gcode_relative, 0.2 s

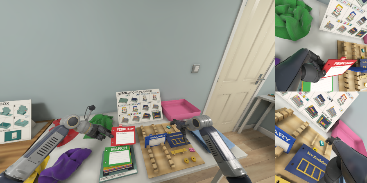R 522 -397 75, 0 0 -100, 100 0 0, 96, tips 15 -36 106, 21 130 107, 4 130 108, -12 131 105, -30 123 86. L 544 51 143, -35 -81 -46, -75 -5 66, 0, tips 15 -40 124, 24 -55 125, 6 -54 125, -10 -43 56, -22 -42 51. Base. Head -12 24. Camera 124 -20 615, 89 -19 -41, -21 -98 0

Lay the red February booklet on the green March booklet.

T2 G91 G1 X-22.8 Y13.9 Z-0.2 A0.7 B11.3 C0.7 S0.4
